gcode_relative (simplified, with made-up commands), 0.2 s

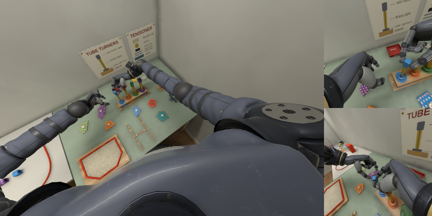R 552 117 948, -59 57 -57, 69 73 1, 3, tips 16 33 125, 16 59 126, 7 44 67, -10 42 59, -22 41 54. L 545 202 902, 14 -40 -90, -94 -33 0, 24, tips 15 -20 124, 15 -74 125, 6 -43 74, -10 -40 66, -22 -39 59. Base. Camera 108 -20 1499, 41 -15 -90, -33 -94 0

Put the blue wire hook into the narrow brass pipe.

T1 G91 G1 X-0.3 Y-0.1 Z-2.0 A0.0 B0.0 C0.0 S5.2
T1 M100 (thumb) 0.1 -4.2 0.2
T1 M100 (index) 0.2 3.6 0.3
T1 M100 (middle) 0.0 0.0 -1.0
T1 M100 (ring) 0.0 0.0 -1.8
T1 M100 (little) -0.1 0.0 -1.8
